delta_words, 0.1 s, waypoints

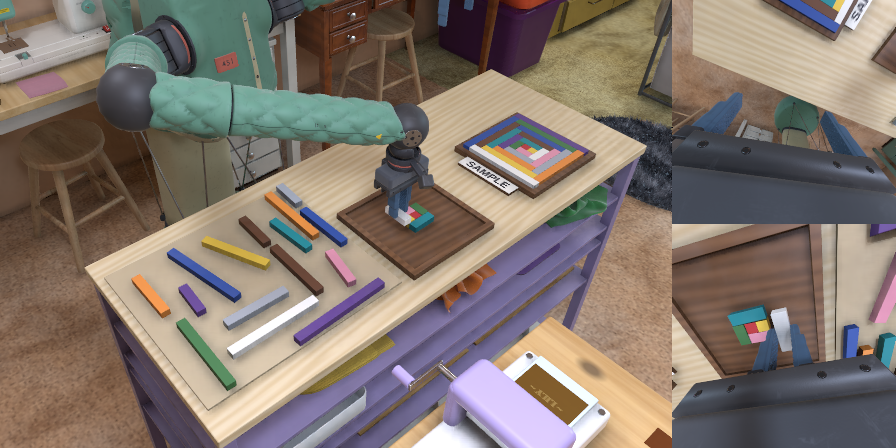R 133 908 1047, 0 100 0, -76 0 -65, 19. L 295 692 1533, 0 100 0, -64 0 -77, 110. Camera 983, 0 67 74, 100 0 0

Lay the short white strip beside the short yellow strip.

R right 8 down 20 away 6 tipaway 0 close 4 L right 0 tipaway 0
